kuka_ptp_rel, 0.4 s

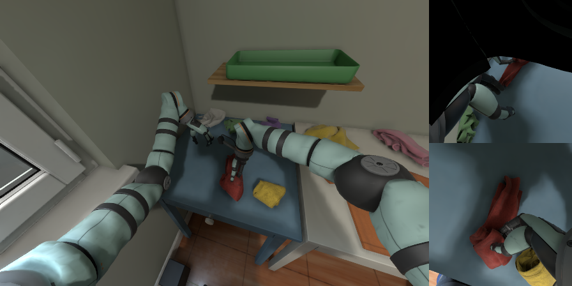R joints 102 13 -87 50 -104 95 -137, 527 82 775, -71 20 -68, 65 -19 -74, 10, tips 13 28 105, 18 51 106, 3 51 105. L joints 69 20 22 61 150 163 27, 625 238 842, 0 0 -100, 0 100 0, 40, tips 13 -13 104, 18 -65 105, 4 -66 105. Torso joints 146. Base. Head 17 29. Camera 219 28 1259, 68 26 -68, 29 -96 -8

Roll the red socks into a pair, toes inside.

R: PTP_REL {A1 2.92, A2 3.81, A3 -3.38, A4 14.79, A5 -10.05, A6 -7.55, A7 17.73}
R: GRIP(20.7)
R: SET_thumb({thumb_x 0.3, thumb_y -4.1, thumb_z -0.1})
R: SET_index({index_x 0.1, index_y 4.1, index_z -0.3})
R: SET_middle({middle_x -0.2, middle_y 3.5, middle_z -0.1})
L: GRIP(39.6)
